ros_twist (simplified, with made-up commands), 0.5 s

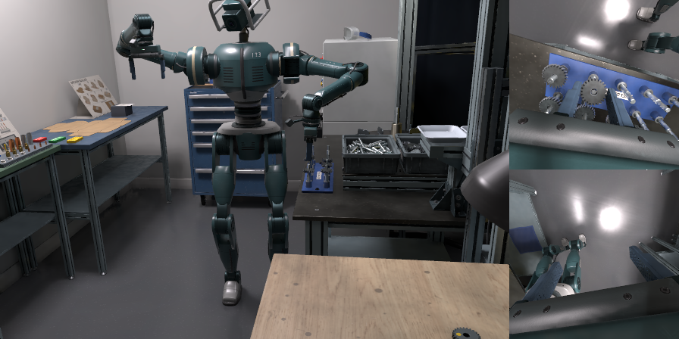R 309 -368 1227, 0 0 -100, 0 -100 0, 110. L 441 270 913, -1 -6 -100, -100 6 1, 41. Base. Camera 2158 184 1410, -95 -7 -30, -6 100 -4

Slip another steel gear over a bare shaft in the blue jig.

right_twist: {linear: {x: 0.000, y: 0.000, z: 0.000}, angular: {x: 0.00, y: 0.00, z: 0.00}}
right_gripper: {position: 0.110}
left_twist: {linear: {x: 0.000, y: 0.007, z: -0.011}, angular: {x: -0.32, y: 0.01, z: 0.00}}
left_gripper: {position: 0.031}
cmd_vel: {linear: {x: 0.000, y: 0.000}, angular: {z: 0.000}}
